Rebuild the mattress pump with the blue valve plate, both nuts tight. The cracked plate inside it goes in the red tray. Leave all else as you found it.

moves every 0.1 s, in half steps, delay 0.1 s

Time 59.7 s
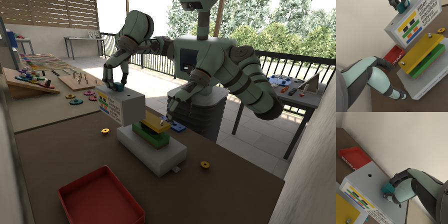C526 R461545368500600500430501428013t513526604i520552605m506552605e449518453 L512560359499600501572500569068t513501604i520420605m506420605e593555379

R413544504 L420476538500496500500e416476502
R420550501 L436490531498496500500e433488508
R434558502 L454512523
R451564502t502515495i498494498m499492496 L470528514
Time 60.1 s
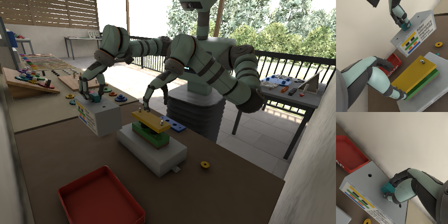C526 R442556368501600501430501428013t513526604i520552605m506552605e444525458 L494556367500600500570500572068t513501604i520420605m506420605e575550379

R467570501 L488534508500500500500
R483564502 L499526504
R493550505 L502510502
R499530504
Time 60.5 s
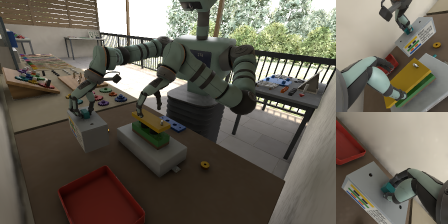C526 R433571368500600501430501428013t514526604i519552605m505551605e442533460 L490563369500600500570500572068t513501604i520420605m506420605e572553381

hold
R503498503
hold
hold
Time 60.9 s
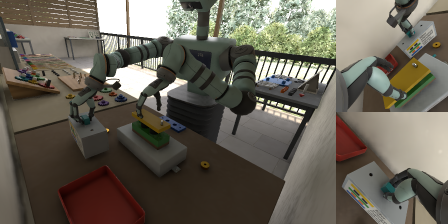C526 R433576368500600500430500428013t514526604i519552605m505551605e443535460 L490563369500600500570500572068t513501604i520420605m506420605e572554381

hold
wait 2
R503494503
hold
hold
